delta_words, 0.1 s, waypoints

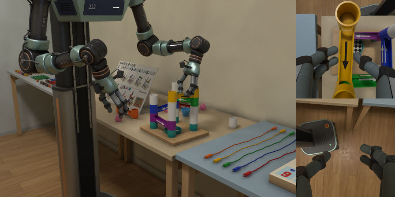R -119 331 1047, 26 94 24, 71 -1 -70, 55, tips 0 -37 146, 12 35 147, -12 36 146. L 167 345 1370, -31 92 -23, -57 1 82, 28, tips 0 23 145, 12 -22 146, -12 -21 147. Base. Camera 566, 0 26 96, 100 1 0

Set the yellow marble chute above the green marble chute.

R right 0 tipaway 0 open 1t500499500i500500500m500501500 L right 1 up 14 near 1 open 8t500507500i500493500m500492500 B500500500
